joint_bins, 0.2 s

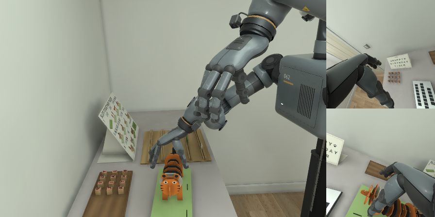R joints 50 20 -53 97 18 -94 89, 609 37 221, 5 19 -98, 94 -35 -2, 96, tips 17 -11 122, 29 103 125, 6 105 125, -18 105 121. L joints 99 96 -66 95 -95 91 -135, 539 335 532, 0 0 -100, -91 -42 0, 96, tips 17 13 122, 29 -106 123, 6 -107 125, -18 -107 121. Torso joints 769. Base. Camera 728 788 701, -13 -93 -34, -99 16 -4

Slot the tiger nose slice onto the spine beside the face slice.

119 151 143 153 140 131 102 255 128 128 128 128 128 128 128 128 128 128 128 128 128 128 128 128 128 128 128 255 128 128 128 128 128 128 128 128 128 128 128 128 128 128 128 128
